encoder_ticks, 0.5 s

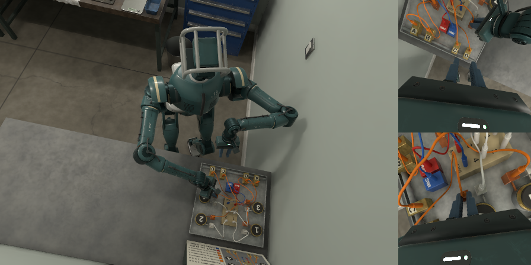R joints 88 21 -112 85 81 -33 16, 554 16 845, 33 47 -82, 82 -57 0, 11. L joints 103 33 -85 124 86 -91 80, 395 70 1038, 33 -7 -94, -19 -98 0, 26. Torso joints 370. Base. Camera 727 -292 2203, -37 20 -91, 23 96 12
3055,2288,775,3015,2968,1672,2225,11,3218,2426,1082,3454,3028,1018,2957,26,370,0,0,2048

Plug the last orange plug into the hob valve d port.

3056,2289,775,3017,2970,1670,2225,22,3218,2427,1082,3454,3027,1018,2957,26,370,0,0,2048
